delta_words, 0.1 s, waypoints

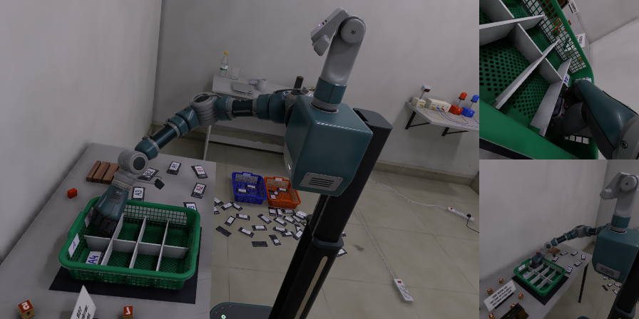R -256 758 763, -30 95 -4, 4 -3 -100, 23, tips 15 20 125, 15 73 126, 7 43 71, -10 41 65, -21 39 59. Base. Camera 784, 10 49 87, 98 -21 0

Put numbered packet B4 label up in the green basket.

R left 1 up 1 close 4t500502500i500496499m500501501r500500499l500500500 B499500500
